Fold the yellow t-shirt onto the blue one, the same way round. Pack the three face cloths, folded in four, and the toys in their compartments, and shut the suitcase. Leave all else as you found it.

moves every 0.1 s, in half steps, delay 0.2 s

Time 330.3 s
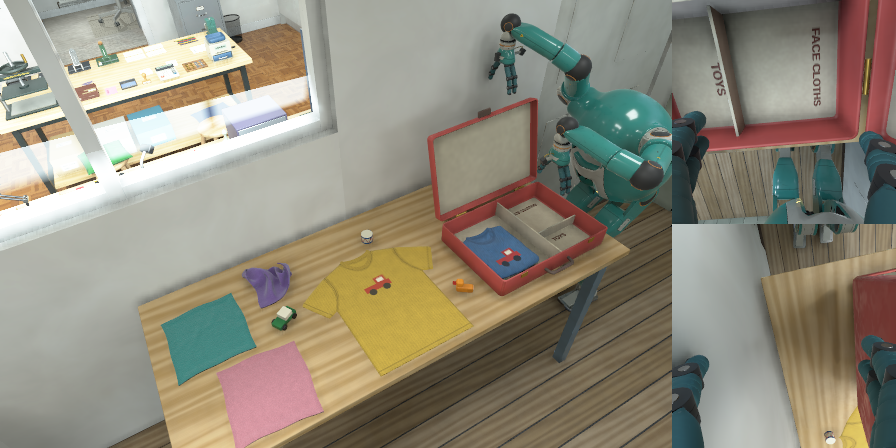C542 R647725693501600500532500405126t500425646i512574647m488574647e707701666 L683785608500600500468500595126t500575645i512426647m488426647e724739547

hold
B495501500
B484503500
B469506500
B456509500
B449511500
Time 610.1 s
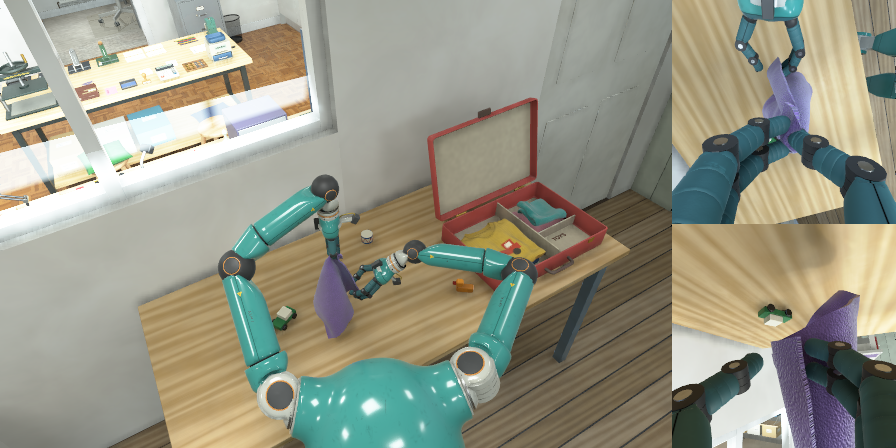C542 R487789492418558495506500400035t500473645i512525647m488526647e601748461 L474739485501600500506500400000t500512645i512498647m488498646e416710448

hold
hold
hold
Rt500504500i500496500m500496500
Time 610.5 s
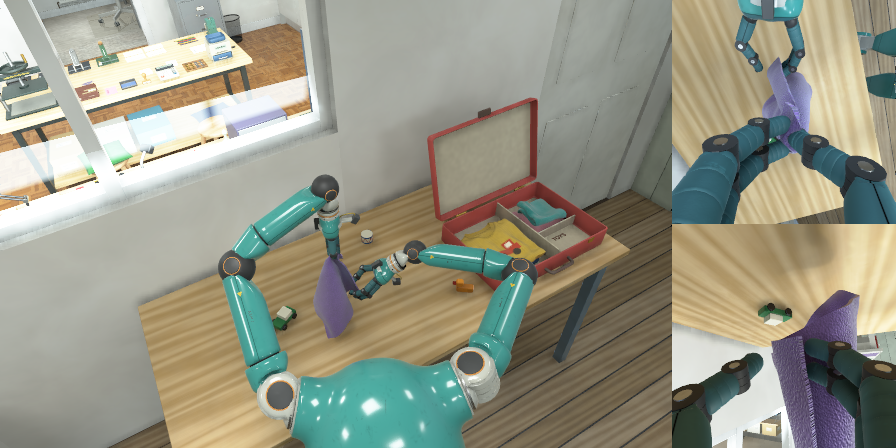C542 R487789492418557495506500400035t500473645i512525647m488526647e602749461 L474739485501600500506500400000t500512645i512498647m488498646e416710448

Rt500505500i500495500m500495500
Ri500495500m500495500
Rt500505500i500495500m500495500
Rt500505500i500495500m500495500
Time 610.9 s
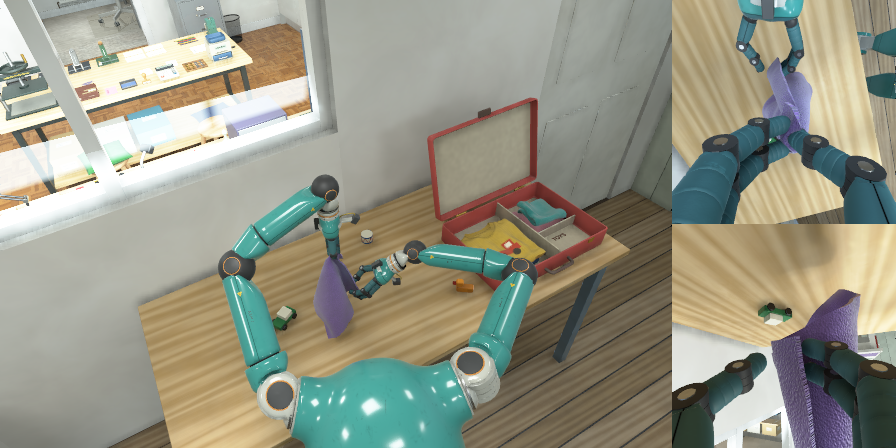C542 R487789492418557495506500400028t500477645i512522647m488522647e602749461 L474739485501600500506500400000t500512645i512498647m488498646e416710448

Rt500505500i500495500m500495500
Rt500505500i500495500m500495500
Rt500505500i500495500m500495500
Rt500505500i500495500m500495500
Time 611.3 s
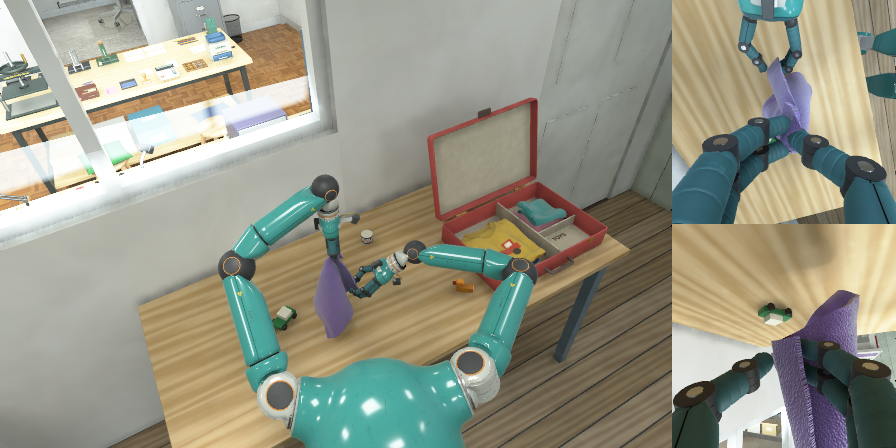C542 R487789492418557495506500400015t500484645i512516647m488516647e602749461 L474739485501600500506500400000t500512645i512498647m488498646e416710448

Rt500505500i500495500m500495500
Rt500505500i500495500m500495500
Rt500505500i500495500m500495500
Rt500505500i500495500m500495500
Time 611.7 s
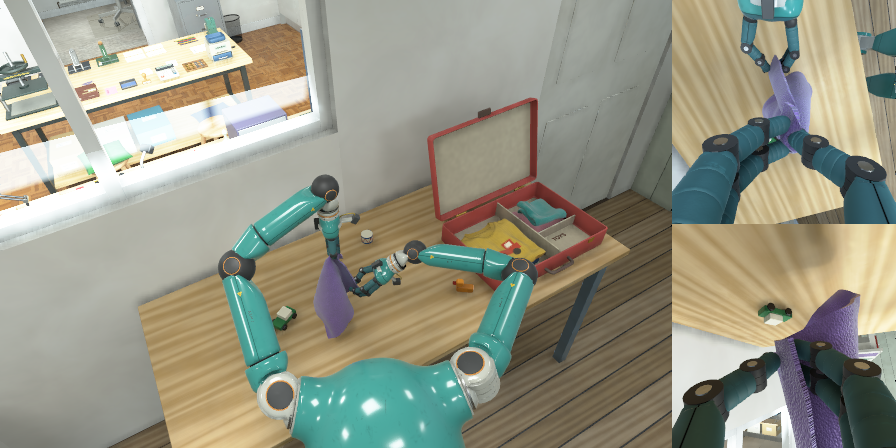C542 R487789492418557495506500400003t500490645i512510647m488510647e602749461 L474739485501600500506500400000t500512645i512498647m488498646e416710448

Rt500505500i500494500m500494500
Rt500502499i500493499m500493499
Ri500492499m500492499
Rt500510496i500492496m500492496
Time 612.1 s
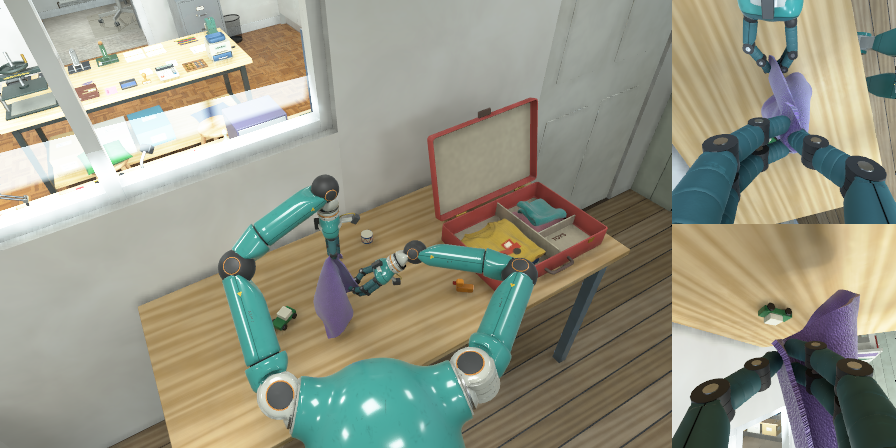C542 R487789492418557495506500400001t500490647i512508648m488509648e602749461 L474739485501600500506500400000t500512645i512498647m488498646e416710448

Rt500522490i500485492m500484492
Rt500532481i500477486m500477486
Rt500533479i500475485m500474485
hold
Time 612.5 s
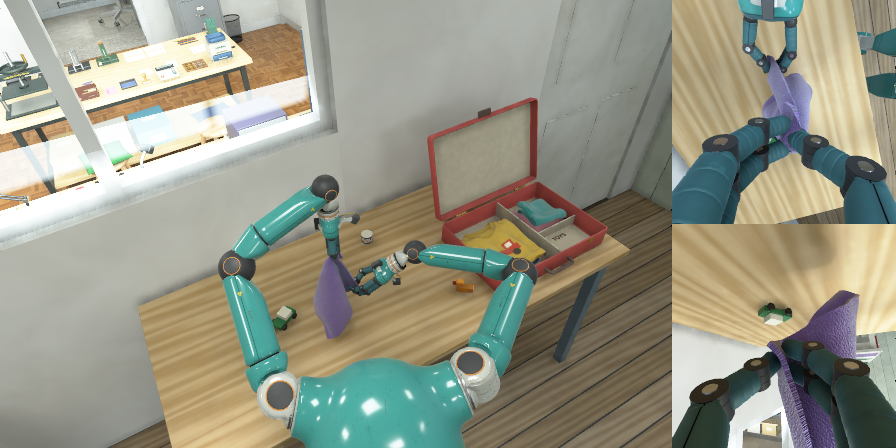C542 R487789492418557495506500400000t500491647i512506648m488507648e602749461 L474739485501600500506500400000t500512645i512498647m488498646e416710448

hold
hold
Ri500477487
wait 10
R516492501500500494500 L496500500500500496500
R530484500499502488500 L492500503501500490500
R534480500501502486500 L492500503501500488500
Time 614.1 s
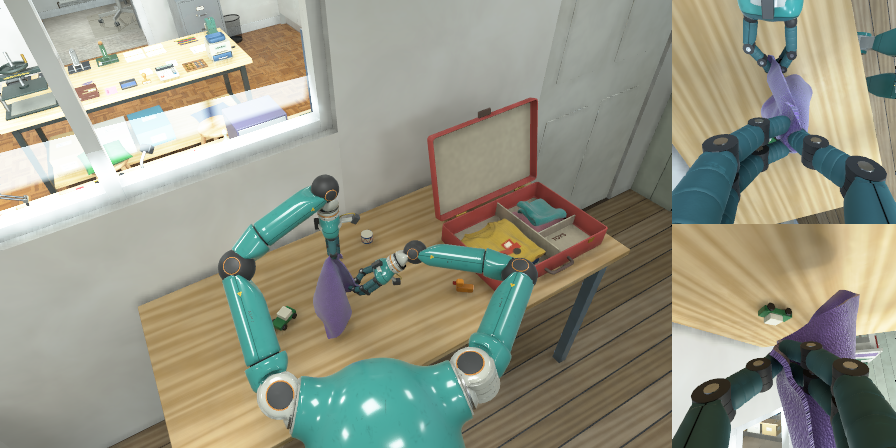C542 R487789492418557495506500400000t500493646i512504646m488506647e602749461 L474739485501600500506500400000t500512645i512498647m488498646e416710448

R532480500501500484500 L492500503499502488500
R532478500501500484500 L492502505499502488500
R530478500499500486500 L490504505501500488500
R528478500499500486500e501470490 L490504503501500488500
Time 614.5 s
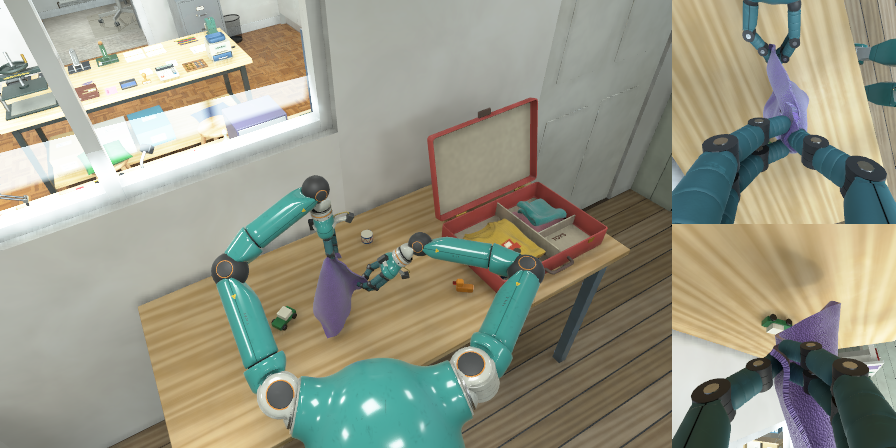C542 R495785492425566496506500400000t500493646i512504646m488506647e604743458 L473739485510600501506500400000t500512645i512498647m488498646e411711448

R528476500501500486500 L492502503501500488500
R528474500501500486500 L492504503499500488500
R528476500499502486500 L492506505499500488500
R528474502501502486500 L490508505501502488500
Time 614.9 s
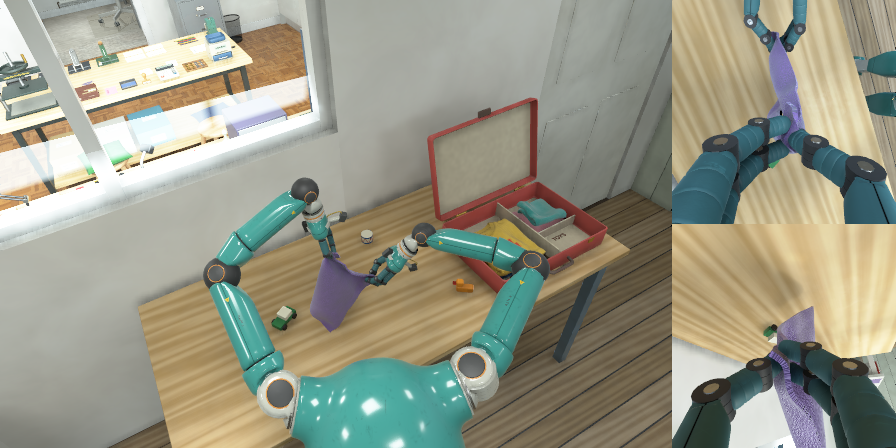C542 R502779492434575496506500400000t500493646i512503646m488506647e605735455 L471740486520598501506500400000t500512645i512498647m488498646e405715446

R528474500501500484500 L490508503501502488500
R526472498501498484500 L490510503501500486500e471512488
R524470500501500484500 L492512503501500486500
R522470501499500486500 L492514503501500488500
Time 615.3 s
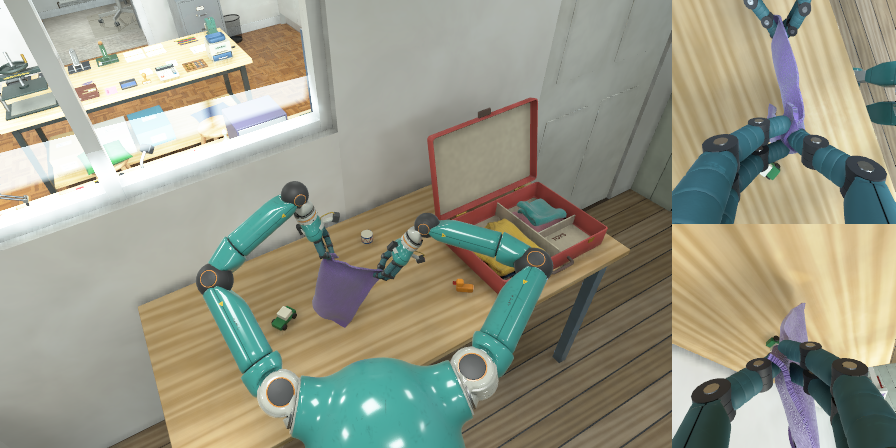C542 R508774492442581497505500400000t500493646i512503646m488506647e605732454 L469741487528596502505500400000t500512645i512498647m488498646e401717445

R520470499499500486500 L492514505499500488500
R518470499501500484500 L492514505499500486500
R516468499501500484500 L494516504501500486500
R514466499501500484500 L494516504501500486500
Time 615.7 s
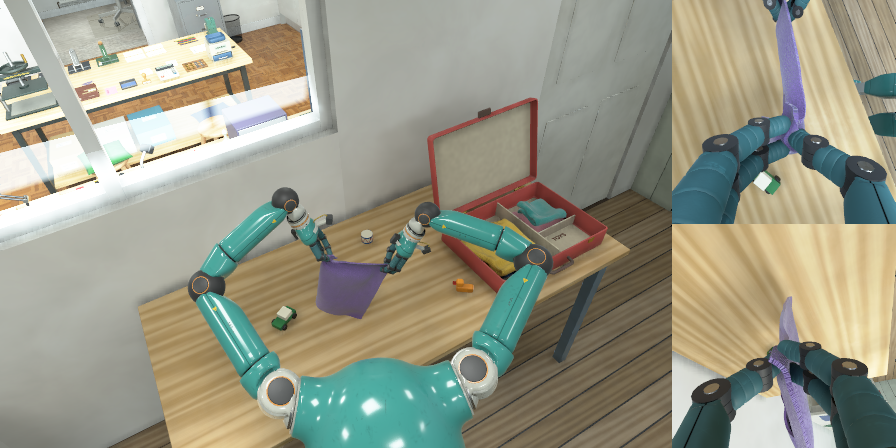C542 R513768492451587497505500400000t500493646i512503646m488506647e604727453 L468744488538593502506500400000t500512645i512498647m488498646e395720443

R512464499501500482500 L494516504501500484500
R510464499501500482500 L494518502501500484500
R508464499501500484500 L494520502501500486500
R508462499501500484500e474468498 L496522504501502486500
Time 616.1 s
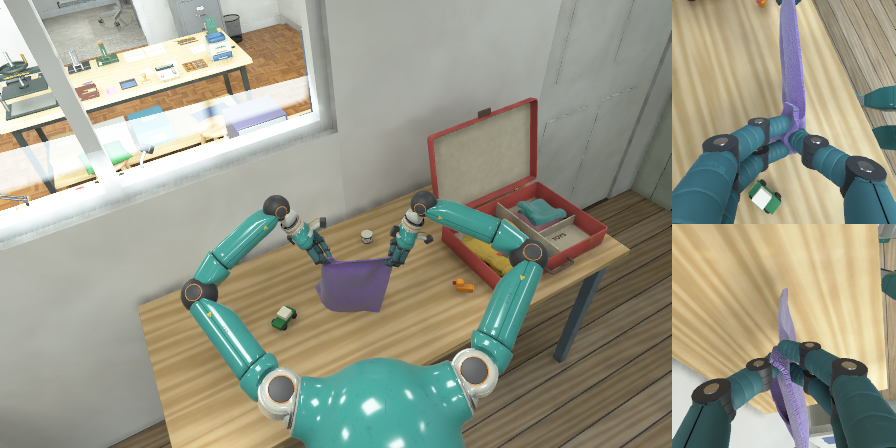C542 R517759492464593498505500400000t500493646i512502646m488506647e599721453 L467748489549587503506500400000t500512645i512498647m488498645e388726440

R508464497501500484500 L496520504501502486500
R504478498 L496512502499500492500
R502492500500500496500
hold
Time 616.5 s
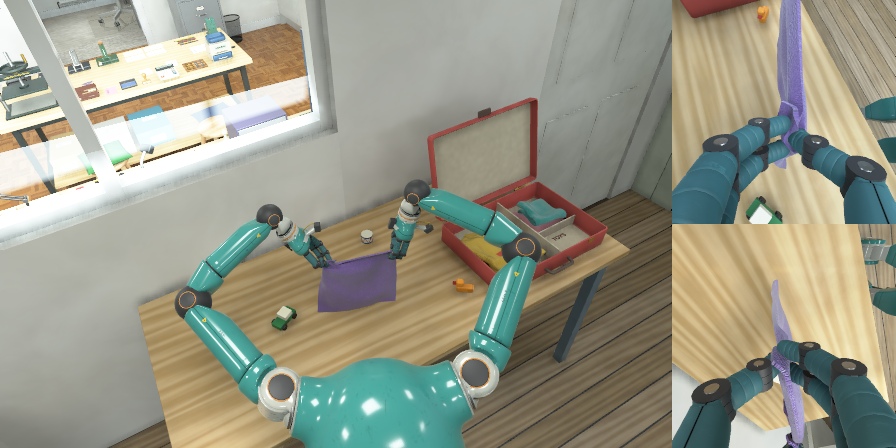C542 R518752492474596499505500400000t500493646i512502646m488506647e595716453 L466752489557582503505500400000t500512645i512498647m488498645e384730439

hold
hold
hold
hold
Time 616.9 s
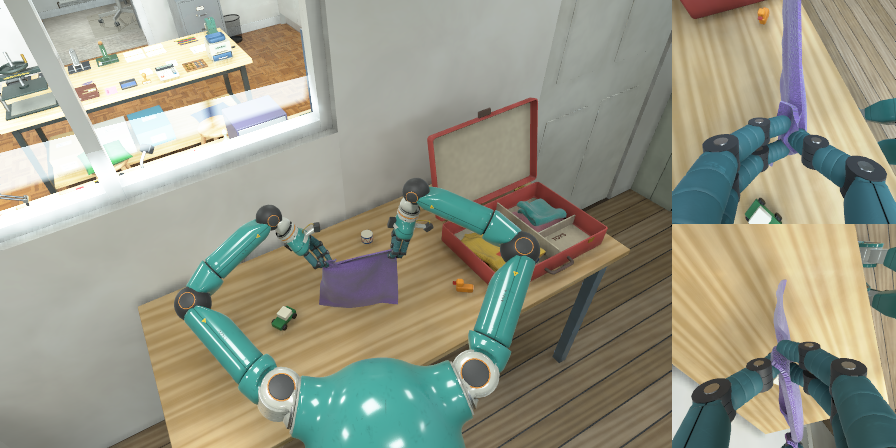C542 R518752492475597498506500400000t500493646i512502646m488506647e594715453 L467752489557582503506500400000t500512645i512498647m488498646e384731438

hold
hold
hold
hold
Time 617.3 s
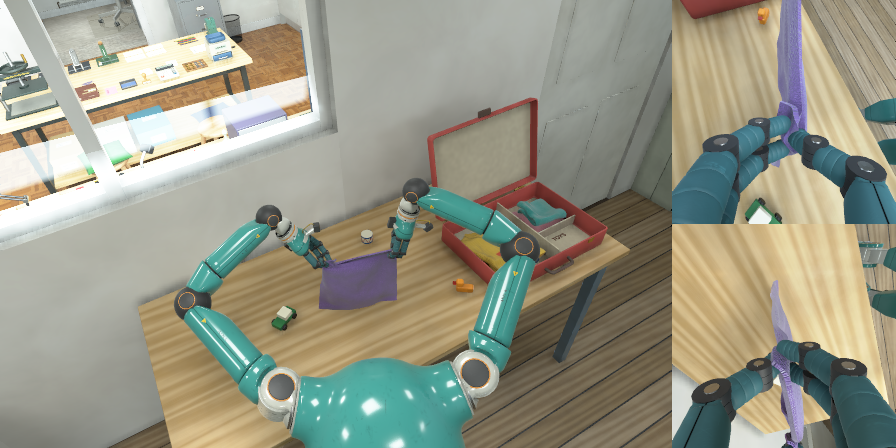C542 R518752492475597498506500400000t500493646i512502646m488506647e593715453 L467752489557582503506500400000t500512645i512498647m488498646e384731438

hold
hold
hold
hold
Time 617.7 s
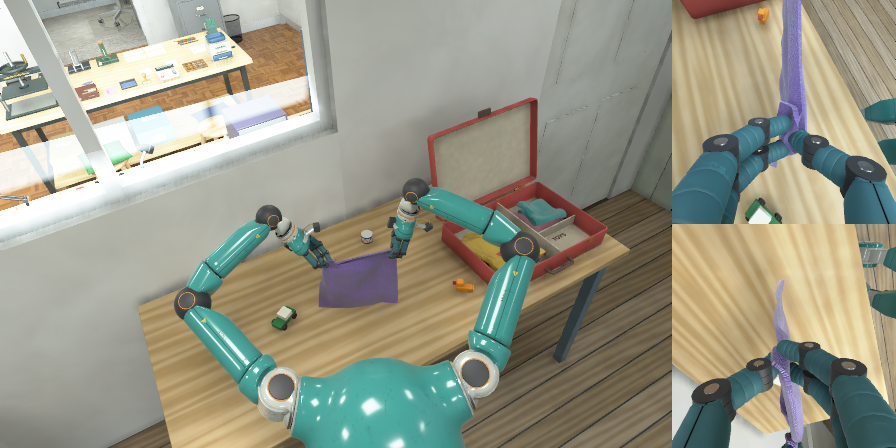C542 R518752492475597498506500400000t500493646i512502646m488506647e593715453 L466752489557582503506500400000t500512645i512498647m488498646e384731438

hold
hold
hold
hold
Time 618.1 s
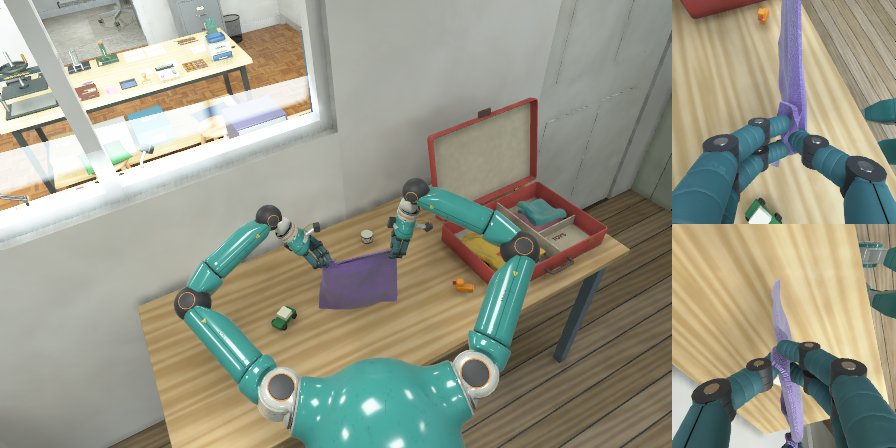C542 R518752492475597498506500400000t500493646i512502646m488506647e593715453 L466752489557582503506500400000t500512645i512498647m488498646e384731438

hold
hold
hold
hold
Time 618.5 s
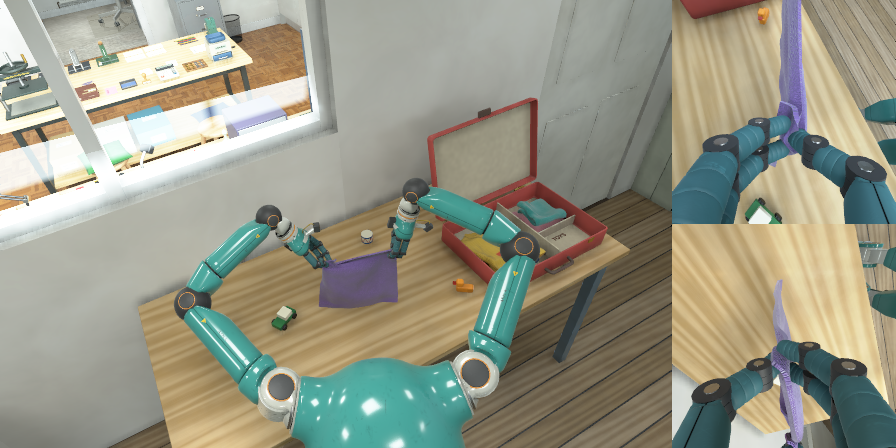C542 R518752492475597498506500400000t500493646i512502646m488506647e593715453 L466752489557582503506500400000t500512645i512498647m488498646e384731438

hold
hold
hold
hold
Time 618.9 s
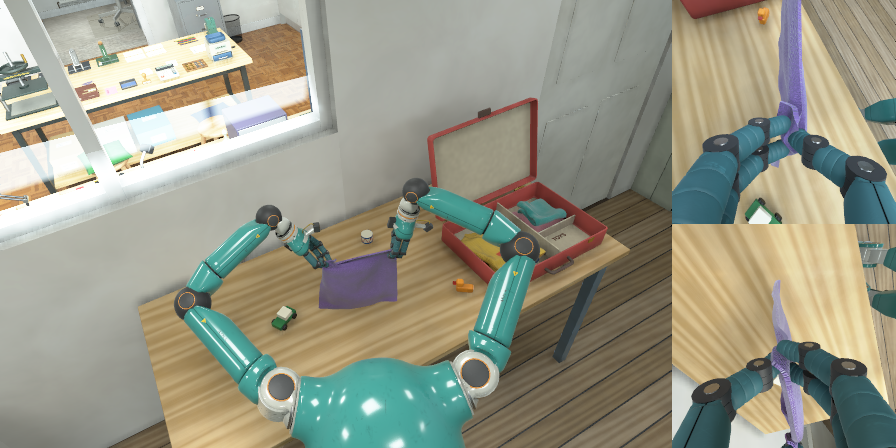C542 R518752492475597498506500400000t500493646i512502646m488506647e593715453 L466752489557582503506500400000t500512645i512498647m488498646e384731438

hold
hold
hold
hold
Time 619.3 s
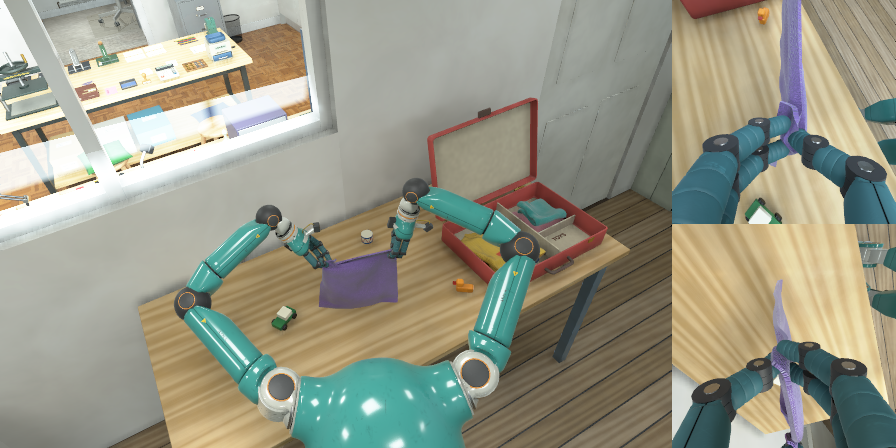C542 R518752492475597498506500400000t500493646i512502646m488506647e593715453 L466752489557582503506500400000t500512645i512498647m488498646e384731438

R501504480 L501502478
R501506458 L501504458
R501506450500500502500 L501504450e478492469
R501508452 L501506452
R501510456 L501510456
